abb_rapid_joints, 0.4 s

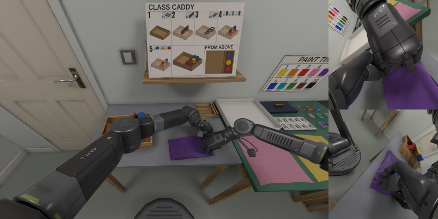R joints 62 65 -84 102 109 -52 -79, 382 -242 24, 10 2 -99, -15 99 0, 0, tips 16 42 125, 25 58 127, 7 54 125, -10 42 59, -22 41 53. L joints 70 -13 -91 47 91 -45 -29, 464 -233 21, -4 -1 -100, -14 99 -1, 0, tips 15 -41 126, 24 -51 126, 5 -52 126, -11 -43 56, -22 -42 51. Torso joints 297. Base. Head 0 42. Camera 94 -3 611, 72 0 -70, 0 -100 0
T_ROB_R: MoveAbsJ [62.2,64.9,-84.1,102.2,109.2,-52.5,-78.8], vmax, fine, tool0;
T_ROB_R: g_MoveTo 0.0;
T_ROB_R: Set_thumb [16.2,42.1,125.0];
T_ROB_R: Set_index [24.8,57.7,126.7];
T_ROB_R: Set_middle [6.5,53.9,125.3];
T_ROB_R: Set_ring [-9.8,41.8,58.6];
T_ROB_R: Set_little [-21.7,41.1,53.3];
T_ROB_L: MoveAbsJ [70.4,-13.2,-90.6,46.7,90.7,-45.2,-28.8], vmax, fine, tool0;
T_ROB_L: g_MoveTo 0.0;
T_ROB_L: Set_thumb [14.5,-40.6,125.8];
T_ROB_L: Set_index [24.0,-50.6,125.8];
T_ROB_L: Set_middle [5.3,-51.8,125.5];
T_ROB_L: Set_ring [-10.5,-43.3,55.7];
T_ROB_L: Set_little [-22.1,-41.7,50.9];
Set_torso [296.9];
Set_base [0.0,0.0,0.0];
Set_head [-0.1,42.0];

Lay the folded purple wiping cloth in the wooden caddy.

T_ROB_R: MoveAbsJ [62.6,65.3,-83.8,102.8,109.3,-53.0,-78.3], vmax, fine, tool0;
T_ROB_R: g_MoveTo 38.5;
T_ROB_R: Set_thumb [15.2,19.1,124.0];
T_ROB_R: Set_index [23.8,73.7,125.8];
T_ROB_R: Set_middle [6.5,72.9,125.3];
T_ROB_R: Set_ring [-9.8,40.8,63.9];
T_ROB_R: Set_little [-20.8,40.0,56.7];
T_ROB_L: Set_thumb [16.6,-58.1,120.0];
T_ROB_L: Set_index [22.2,-42.4,122.5];
T_ROB_L: Set_middle [5.2,-45.3,122.1];
T_ROB_L: Set_ring [-10.7,-43.6,55.4];
T_ROB_L: Set_little [-21.7,-41.7,50.9];
Set_base [0.1,0.2,0.0];
